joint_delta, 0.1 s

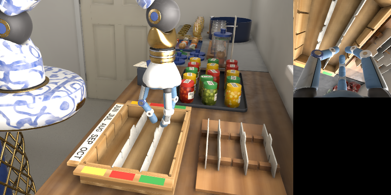R joints -11 32 -22 111 16 40 -21, 491 -53 95, 1 -2 -100, 100 1 1, 18, tips 0 -17 147, 15 9 147, -15 9 147. Torso joints 581. Base. Camera 611 -691 427, -22 89 -39, 97 24 0

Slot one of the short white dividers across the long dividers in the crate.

R494526500423495553524500t500500500i500500500m500500500 B500500500
